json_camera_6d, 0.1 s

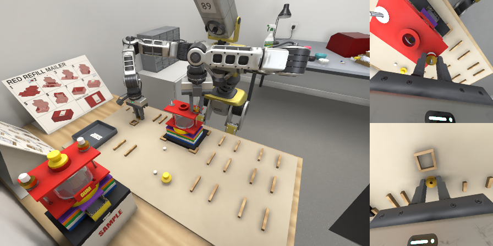R -245 -34 947, 4 78 62, -85 -30 43, 25. L 46 -59 690, 3 78 62, 100 -2 -2, 25. Base. Camera 1398, -3 -78 -62
{"right": {"position": [-0.245, -0.034, 0.947], "rotation": [-0.518, 0.546, -0.659, -0.854, -0.298, 0.426], "gripper": 0.025}, "left": {"position": [0.046, -0.059, 0.690], "rotation": [0.007, -0.622, 0.783, 1.000, -0.019, -0.024], "gripper": 0.025}, "base": [0.000, 0.000, 0.000]}

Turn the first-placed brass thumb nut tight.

{"right": {"position": [-0.245, -0.034, 0.947], "rotation": [-0.518, 0.545, -0.659, -0.855, -0.298, 0.425], "gripper": 0.016}, "left": {"position": [0.046, -0.058, 0.689], "rotation": [0.483, -0.556, 0.676, 0.875, 0.280, -0.395], "gripper": 0.016}, "base": [0.000, 0.000, 0.000]}
